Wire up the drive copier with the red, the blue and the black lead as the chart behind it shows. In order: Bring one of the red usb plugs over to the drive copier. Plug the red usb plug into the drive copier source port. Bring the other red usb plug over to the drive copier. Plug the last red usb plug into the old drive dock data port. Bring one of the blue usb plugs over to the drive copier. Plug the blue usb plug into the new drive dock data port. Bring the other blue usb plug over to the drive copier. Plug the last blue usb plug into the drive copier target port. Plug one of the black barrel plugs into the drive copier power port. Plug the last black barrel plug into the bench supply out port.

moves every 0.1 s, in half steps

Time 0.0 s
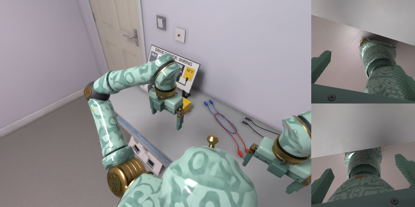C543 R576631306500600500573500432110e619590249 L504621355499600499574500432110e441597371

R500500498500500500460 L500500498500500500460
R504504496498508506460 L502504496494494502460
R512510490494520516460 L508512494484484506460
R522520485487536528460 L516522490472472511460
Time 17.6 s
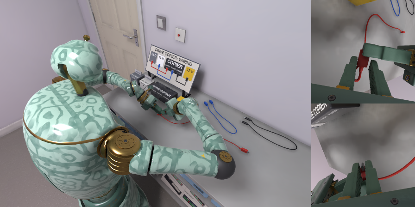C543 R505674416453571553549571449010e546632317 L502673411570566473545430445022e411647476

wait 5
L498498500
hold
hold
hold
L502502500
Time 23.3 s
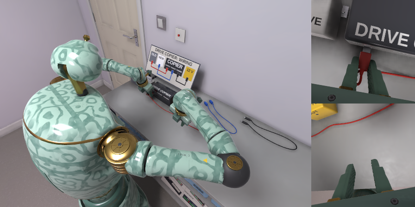C543 R523664387499596528567521429030e546613304 L482686470525594524569500428017e401628484

L506500508
L510498510
L510496510
L512496510
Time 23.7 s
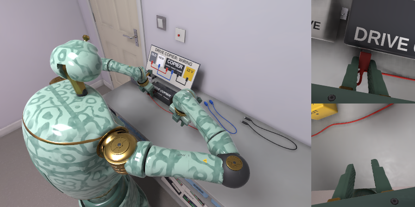C543 R522663387499596528568521429030e546613304 L483686471525594523569499427017e401628484

L512496510
L512498512
hold
hold
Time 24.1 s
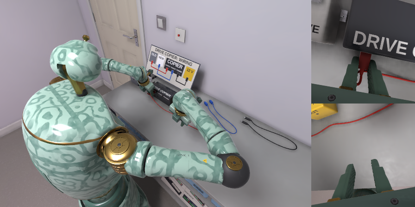C543 R522663387499596528568521429030e546613304 L483686472525594523569499428017e402628484

hold
L500498502
L496498498
hold
L496496496500500500500
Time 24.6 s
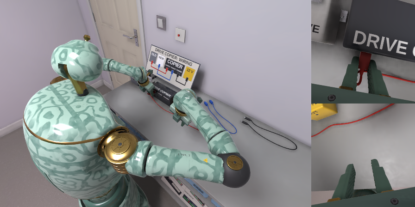C543 R523664387499596528567521429030e546613304 L483686472525594524569500428017e402628484

hold
hold
L498498498
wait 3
L498498500
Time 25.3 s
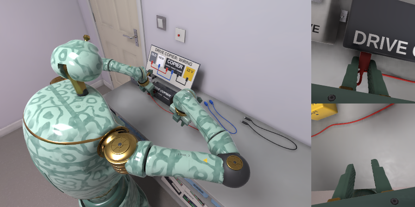C543 R523664387499596528567521429030e546613304 L483686472525594523569499428017e402628484

hold
hold
hold
L498498500500500500513
hold
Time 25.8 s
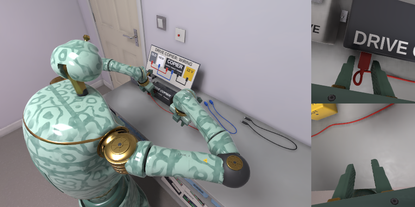C543 R523664387499596528568521429030e546613304 L483686472525594523569499428030e402628484

hold
R514502496498508502500 L496488494
R536506493494522506500 L490470490
R564510490490538510500 L481450481496500500500
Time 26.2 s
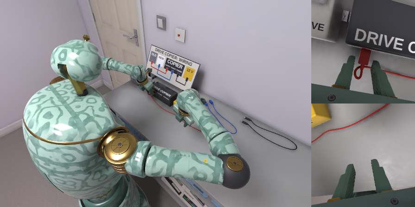C543 R528665387499597525559521422030e546613303 L482682470525594523569499428030e401626484

R591514485488554512500 L467434469490500500500
R609518481484566512500 L453432457482500499500
R615520480484570512500 L442442444476500499500
R613524479484572510500 L438456440476502499500
